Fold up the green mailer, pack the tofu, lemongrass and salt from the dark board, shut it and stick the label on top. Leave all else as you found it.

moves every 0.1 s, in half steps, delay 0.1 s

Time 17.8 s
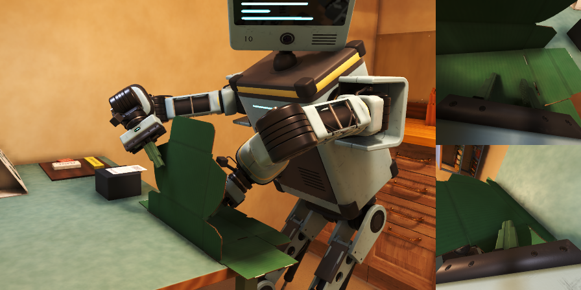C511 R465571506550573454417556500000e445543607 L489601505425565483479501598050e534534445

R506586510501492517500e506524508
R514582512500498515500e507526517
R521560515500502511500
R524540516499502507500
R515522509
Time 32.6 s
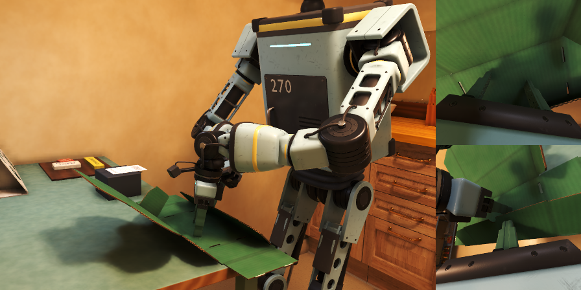C511 R497595509464566434441538571000e492562617 L489603487483599498493501600071e566540454

hold
R493502499
R502496504
R513490510
R527490519
R537492528
R538502534e514508524
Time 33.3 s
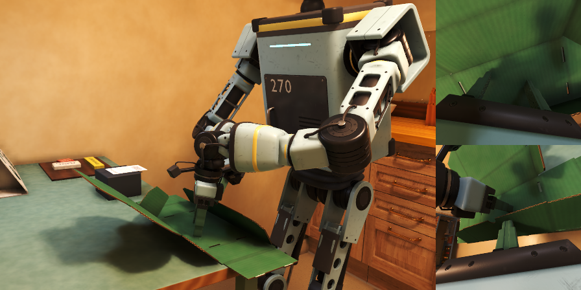C511 R500592511463565434441538571000e493562619 L489603487483599498493501600071e567540454

R532512541e511504532
R517520547
R507522553503500497500
R487520568504500490500
R470518579508502482500e470458579
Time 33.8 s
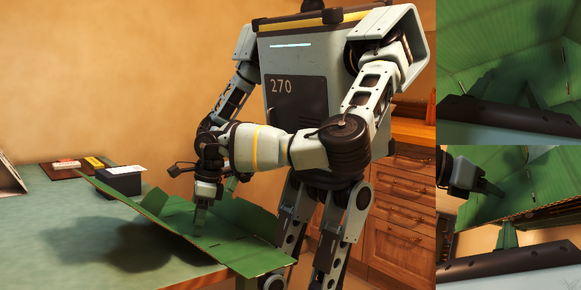C511 R507595523464566435441538571000e496563629 L489603487483599498493501600071e567540454

R458512582510502478500e461444579
R453508576510502478500e462440574
R448498547506502484500e464448549
R446486516503500492500
R446480490504498494500
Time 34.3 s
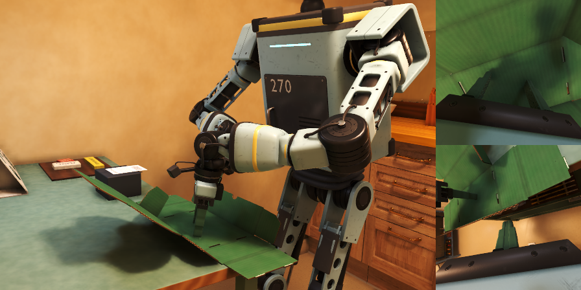C511 R496597543475576440449542575000e487549648 L489603487483599498493501600071e567540454

R453480474505496491500
R462478460507494491500
R473476451506494489500
R495478446506494489500
R514482444508494488500e477500434
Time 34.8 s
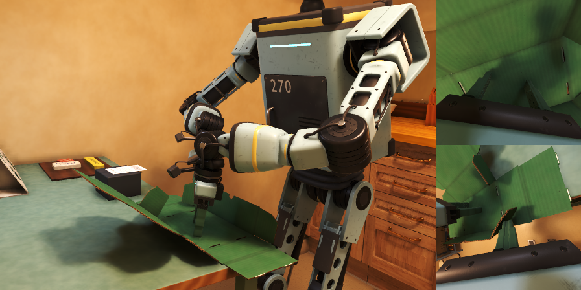C511 R485591535483581444450542575000e478544641 L489603487483599498493501600071e567540454

R529490449508494488500
R539496453506494489500
R547506463507494491500
R549514473507494491500
R543518484505496491500
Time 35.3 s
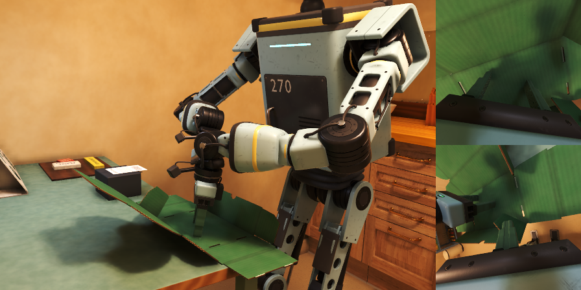C511 R494589523495586449450542576000e476546625 L489603487483599498493501600071e566540454

R530516494504498494500
R514510498
hold
hold
hold
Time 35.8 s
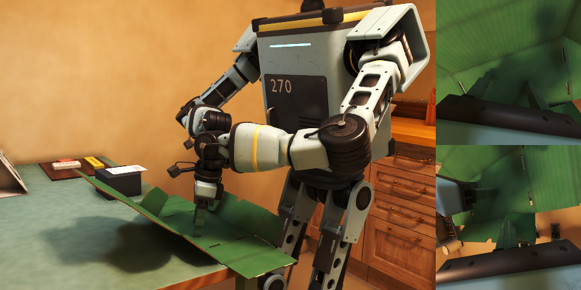C511 R501592521500587451450542576000e478549620 L489603487483599498493501600071e566540454

hold
R499502498
R500502500
hold
R499502498
R499502498
hold
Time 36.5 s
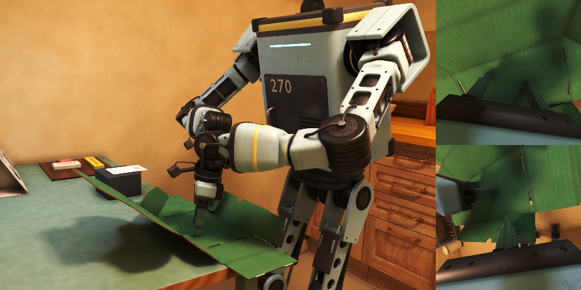C511 R501592521500587451450542576000e478549621 L489603487483599498493501600071e567540454

hold
Le510518509
L504520500e517534519
Le519540525
Le518540527
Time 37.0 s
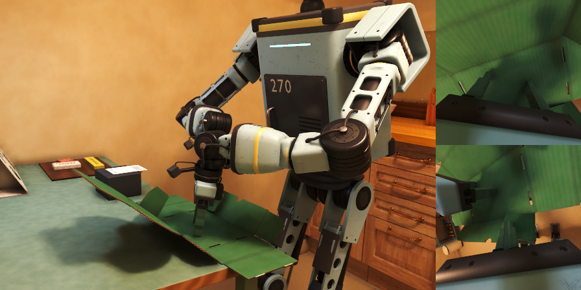C511 R501592521500587451450542576000e478549621 L489603487483599498493501600071e568543456

Le517536525
hold
hold
R487496501500498500500
R472488505503498503500
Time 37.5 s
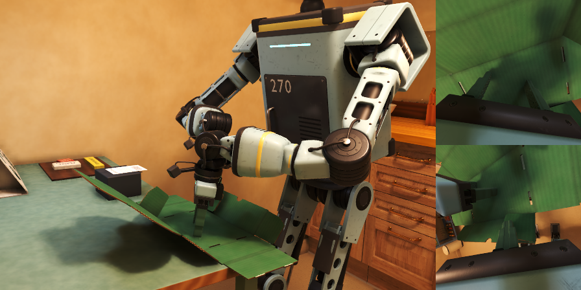C511 R501592521500587451450542576000e478549620 L489603487483599498494501600071e570549460

R457480511507498506500
R451476518509498507510e473466507 L504518498
R453472522514498507508 L504512498
R458468519519498509528 L504500498502500499496
R472464505525498509500 L507484497503496501500
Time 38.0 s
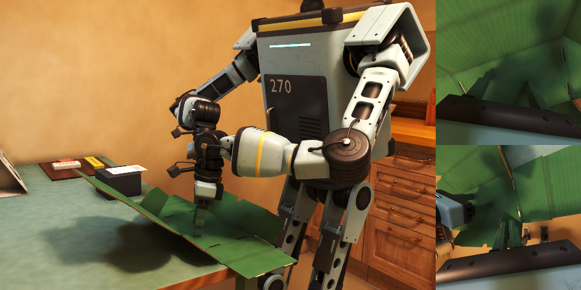C511 R489585526495591459446532578009e472542622 L489603487484599498494501600071e570549460

R483462490527498508534 L510466494503492503484
R479476476526498506500 L514458488504482505500
R469494467524498505528 L521460483506470508472
R465510463519500505500 L524462479506466510500
R466526464517500504510 L524462479508466510467
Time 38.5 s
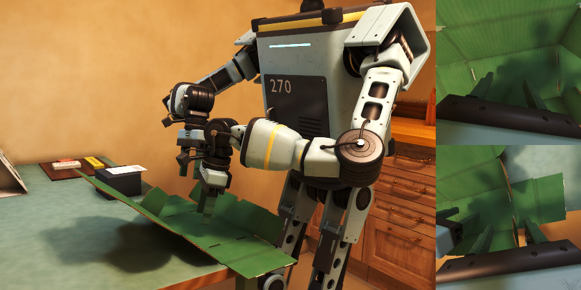C511 R481579520489598481443509582070e468535606 L494593484478598498477496597057e575548456

R477558475512500504500 L525462481508466508500
R488586488508500503500 L526462480506466508485
R494592496e518526492 L529464481506468510500
R499582498501500502500 L538464482507472512490
R500560500501500502500 L559470486506480515500
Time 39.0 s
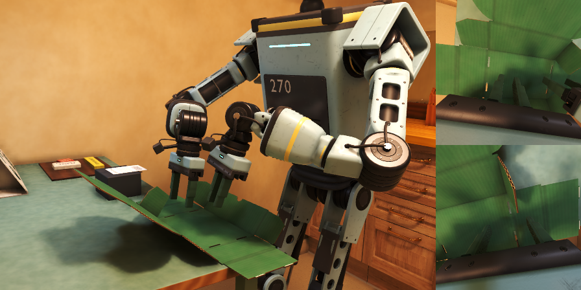C511 R476597515486598490443501582074e471538597 L501582479469595497449486585013e585549452

R502540499 L580476490506488519490
R500526500 L593480494505494524500
R503522501 L596488497507496521500
R503524501 L596508501511498515500
L593526505514500512500
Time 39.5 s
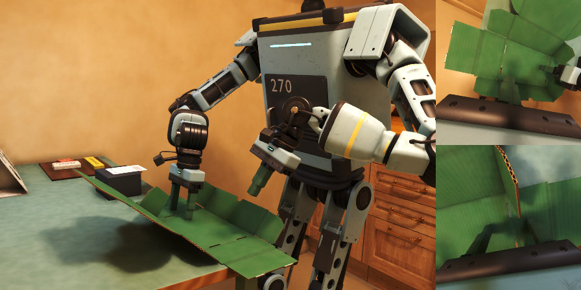C511 R476604515485598490443500582074e474541596 L525576478452588498445471578000e615546446

L583538507513502510500
L572548507511500511500e591432495
L541570505504494514500e562474513
L512584502497492519500
L499576503494492518500
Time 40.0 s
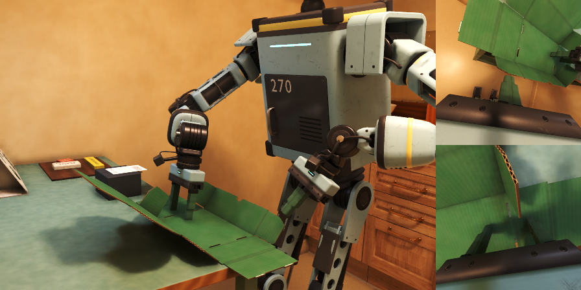C511 R476604515485598490443500582074e474541596 L543591480442581504448459575000e643532446

L496556502496494512500
L496530500
L497508497498500501500
hold
hold
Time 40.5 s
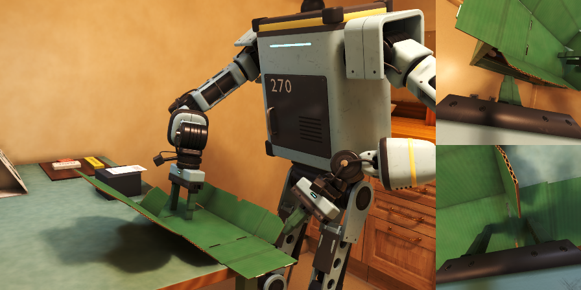C511 R476604515485598490443500582074e474541596 L542601480436577500449457575000e647539453

hold
hold
L497502497
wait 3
L486488488
R503526501 L473476481
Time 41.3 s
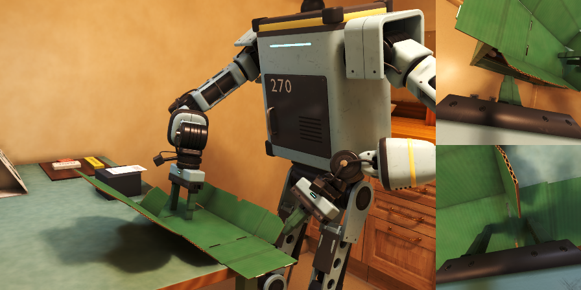C511 R476604515485598490443500582074e474541596 L542601480436577500449457575000e647539453

L461468473499504498500
L453466470500508496500
L448468474499512492500
L444470484498516490500
L444472506500518489500
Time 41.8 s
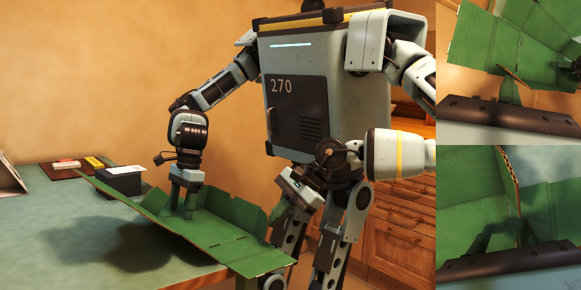C511 R476604515485598490443500582074e474541596 L531592473440580503452461578000e637538447

L449476528501520491500
L456484544501520491500
L468494552501518491500
L480504560501518491500
L490514560501516491500
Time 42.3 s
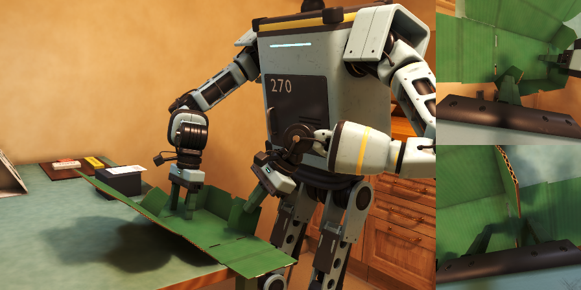C511 R476604515485598490443500582074e474541596 L519588483449585513464464586000e620544446

L498520546501512493500
L502518532502510495500
L502512516
hold
hold
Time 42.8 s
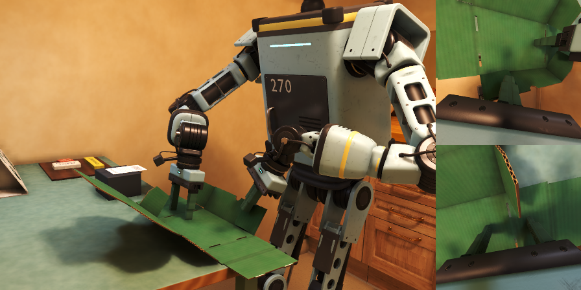C511 R476604515485598490443500582074e474541596 L519592493454587518470465589000e613549449

hold
L496494484499504503500
L495488472498510505500
L497484456499514507500
L499484444499514507500
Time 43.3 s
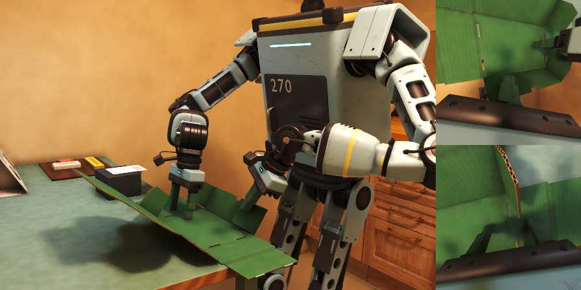C511 R476604515485598490443500582074e474541596 L519590489453586520475465590000e614547447

L510490440499514507500
L521498441501514508500
L527506445503520512500
L525510444504526514500
L500510431502522514500
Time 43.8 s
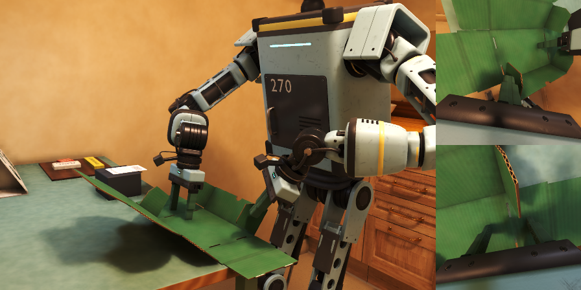C511 R476604515485598490443500582074e474541596 L524588474449581529494464593000e624535440

L472508416502518516500
L457506407502516516500
L448506407502516514500
L440510419502516514500
L430512425502514514500
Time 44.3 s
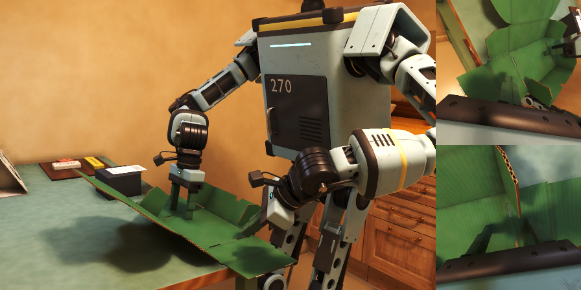C511 R476604515485598490443500582074e474541596 L515590451444573539515462591000e622532438

L423514430503514512500
L420516438502514510500
L425526460501512508500
L435536484502508506500
L446542505503504503500
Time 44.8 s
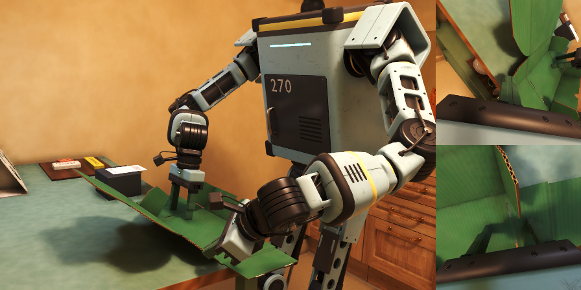C511 R476604515485598490443500582074e474541596 L496594436442565549531462587000e597541442

L456542518504504500500
L477528527
L495508530
L519492531497500499500e550504486
L533480532494502502500e568496476
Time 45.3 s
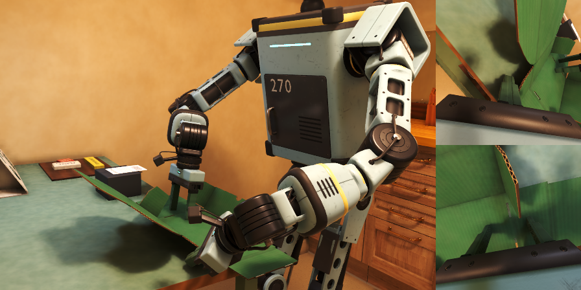C511 R476604515485598490443500582074e474541596 L489600442443563552533460585000e585544448

L542474533488504503500e576492475
L540468533484506504500
L529468540482506508500
L517470545476504510500
L497474551473502513500
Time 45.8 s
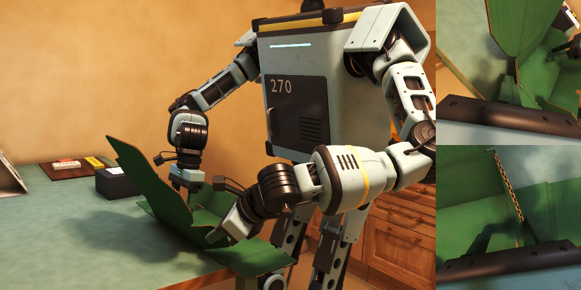C511 R476604515485598490443500582074e474541596 L498592453442568544538475589000e604541442

L478478552471502514500
L464488549470504512500
L456500544470504510500
L450514536471506508500
L447522524473508503500
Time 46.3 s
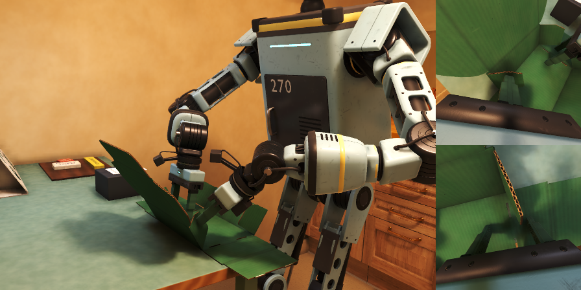C511 R476604515485598490443500582074e474541596 L491589466435571526542506591000e604542442

L457526511478508500500
L469524504485506500500
L483514501491504499500
hold
hold
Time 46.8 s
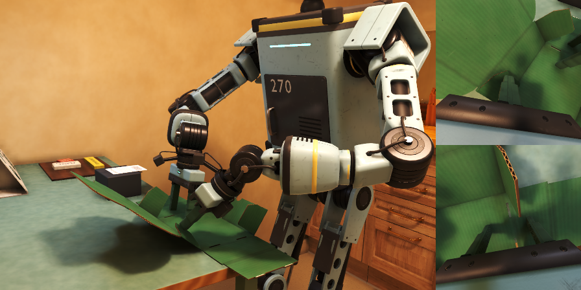C511 R476604515485598490443500582074e474541596 L483593469436575518547520586000e593545446

hold
hold
L499504498
L499506498
hold
hold
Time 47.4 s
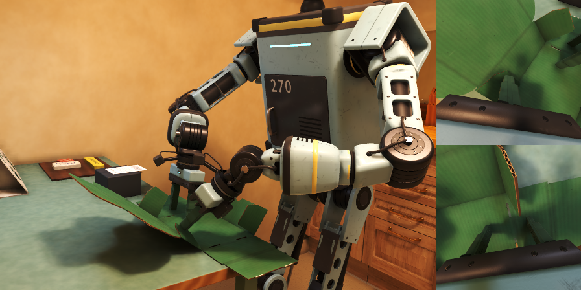C511 R476604515485598490443500582074e474541596 L483594468436574518547520586000e593546446

hold
L507496497495504493500
L517490495491510489500
L528480490485516485500
L537476485483520481500
L540474477484522478500
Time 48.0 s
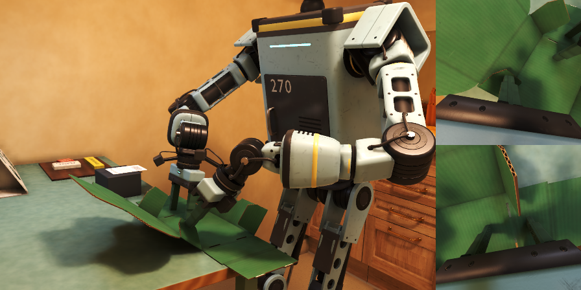C511 R476604515485598490443500582074e474541596 L487591468443580517555522581000e593542444

L543476469486522478512
L536474472488522477500
L528472480487522475528
L521472487489520472500
L514474492489516474526
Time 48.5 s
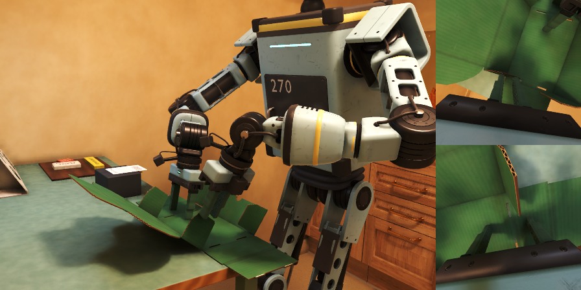C511 R476604515485598490443500582074e474541596 L498583462465592515574518565026e592532438

L506484500493510479500
L502496506499506481530
L501500508499504483500
L500500511500502485530
L499500509500502485500
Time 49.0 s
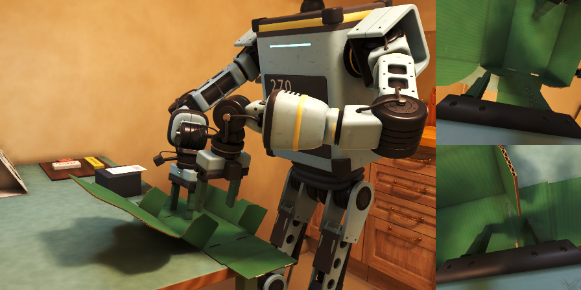C511 R476604515485598490443500582074e474541596 L500579463485598513582505557074e583528438

L499502507500502485519
L498502505501500487500
L500500504501500491500
hold
L498502501499500498500
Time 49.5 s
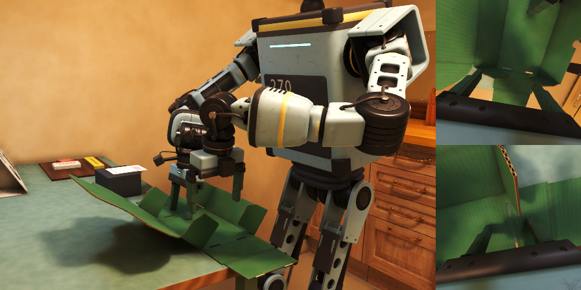C511 R476604515485598490443500582074e474541596 L501579465497599514582495557108e577528440

hold
hold
L497508493503500497500
L496514491506500493500
L498520496507502491500
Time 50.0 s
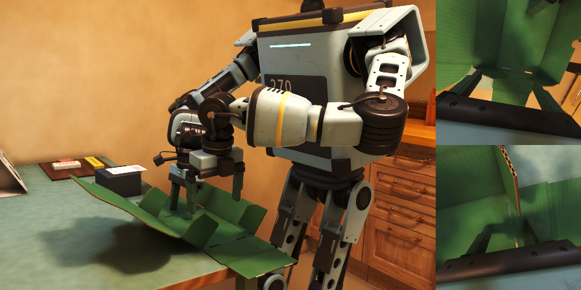C511 R476604515485598490443500582074e474541596 L501579465499599514582493557108e576528440

L504522500506500489500
L515518509504500494500
L526514515
L537516521500500500500
L540518524499500498500
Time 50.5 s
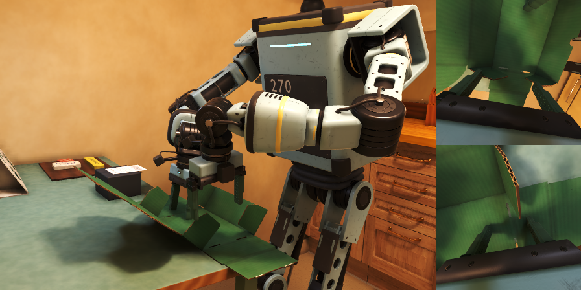C511 R476604515485598490443500582074e474541596 L503581466503598517582488556108e576529441

L538522523501500497500e527506493
L532524519501500497496
L521528513498500501500
L509526505496500506488
L498528501
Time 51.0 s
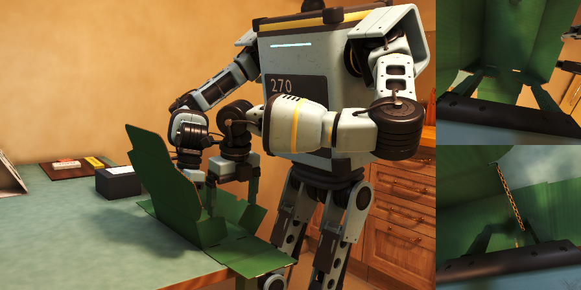C511 R476604515485598490443500582074e474541596 L511583471498599514582494556103e584530439

L494530502498500501480
L493534503497500503500
L492534501496498506479
L496534500496498506500
L497528499497500503490
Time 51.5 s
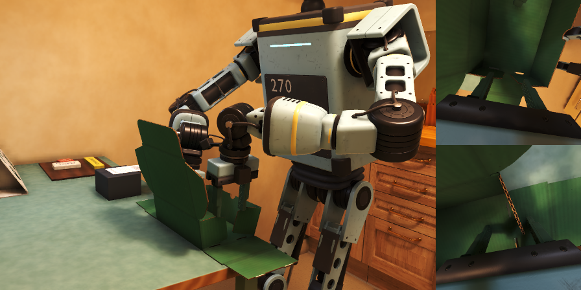C511 R476604515485598490443500582074e474541596 L509585471495599511582498557052e584531439

L500528500498500501500
hold
hold
L503522501498500501500
L500522500497500503500
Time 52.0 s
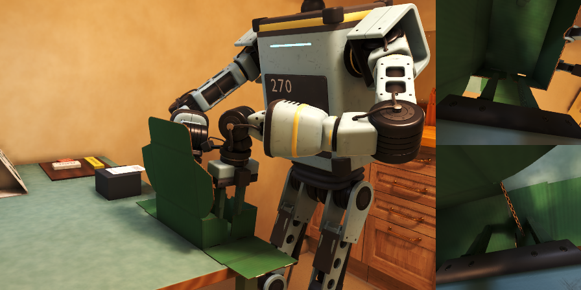C511 R476604515485598490443500582074e474541596 L508587471492599509582502557041e584531439

L500524500497500508497
L499524498493500509494
L501524497494500507500
L502522499496500506500
L502522499
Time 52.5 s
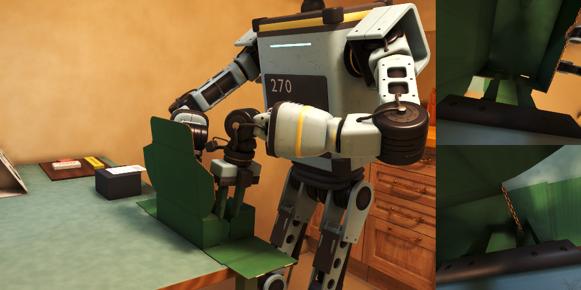C511 R476604515485598490443500582074e474541596 L507587471484599504581511557033e587532439

hold
hold
R503516501 L504520500
R503506501 L504518500
R501500502 L504516500
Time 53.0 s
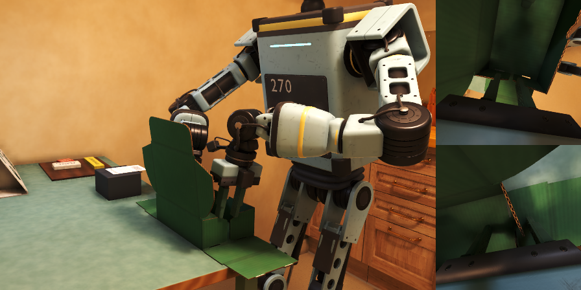C511 R476604515485598490443500582074e474541596 L507587471481598502581514557033e588532439

R501494502498500501481 L504514500
R497492503493500509500
R496498506489502515465 L504514500
R495504509488502518500
R492504508487500521469
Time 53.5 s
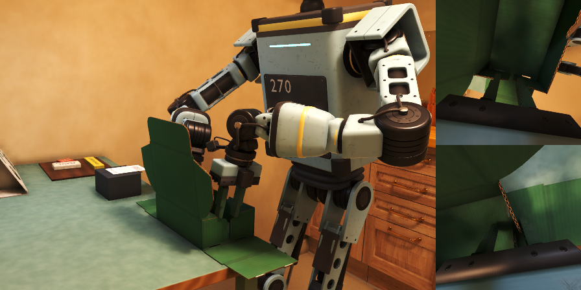C511 R476602516479597486443500582041e473541599 L507587471482598503581514557034e588532439

R493504505488500518500
R497504503491500510500
R501504502495500504500e498498505
hold
hold
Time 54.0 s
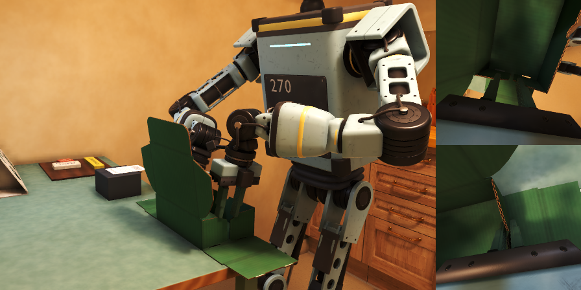C511 R475602517467591477443500582010e473542604 L507587471482598503581513557034e588532439

R500504500502500499490
R500506500
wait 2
R499506503
R499512503
R499518503
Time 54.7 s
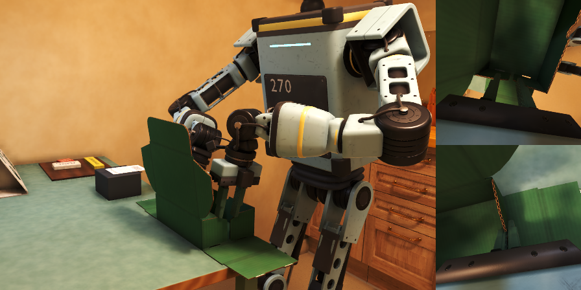C511 R474602517466591477443500583002e473542603 L507587471482598503581513557034e588532439

R499524503
R499528503
R499530503
hold
hold
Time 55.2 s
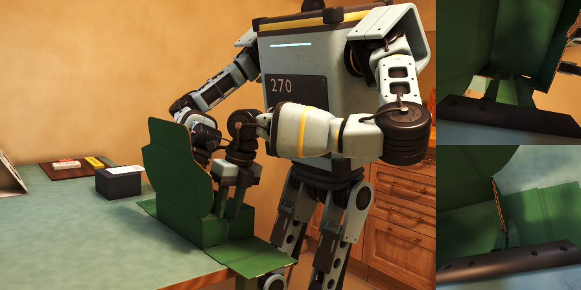C511 R475602517466591477443500582002e473542603 L507587471482598502581514557033e588532439

L505504502
L505494502
R497528503500502500500 L506482500504496498500
L509472496506492504496
L518478490508482510500
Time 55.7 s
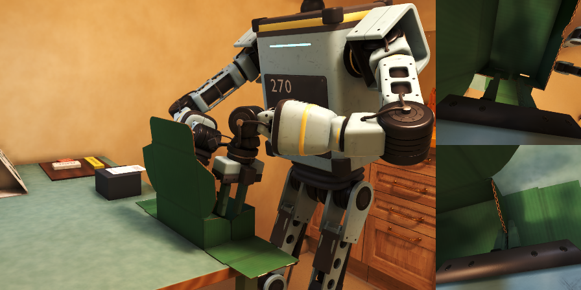C511 R475603517467591477443500582002e473543603 L509585471482598503580513559034e588532438

L528492489512474514497
L531500487515470515500
L531500487515468515497
L531500487515468515500
L531500487516470517500
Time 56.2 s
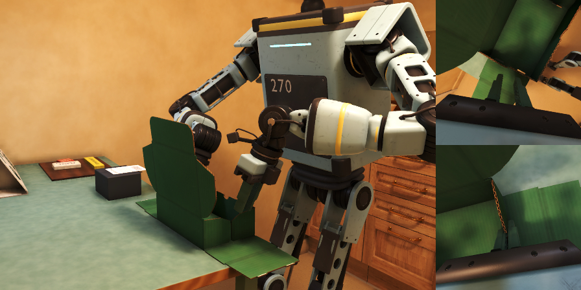C511 R475603517467591477443500582002e473543603 L517582468466594508560515579025e605530435

L531502487516470517500
L531506487515470515495
L530510490515468515500
L528514490515470515500
L530516490515470515500
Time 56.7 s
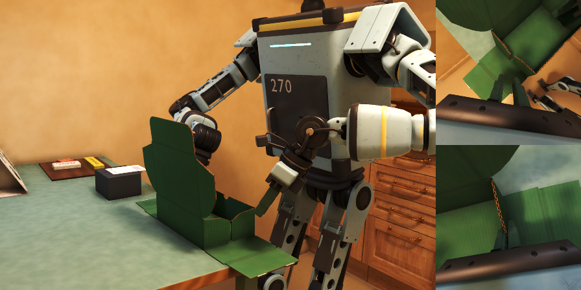C511 R475603517467591477443500582002e473543603 L526583465449586508532510594020e624526435

L530518490515470515495
L528518490515468515500
L528516490513468516497e542480508
L531516491513468516500
L530518490516468517500
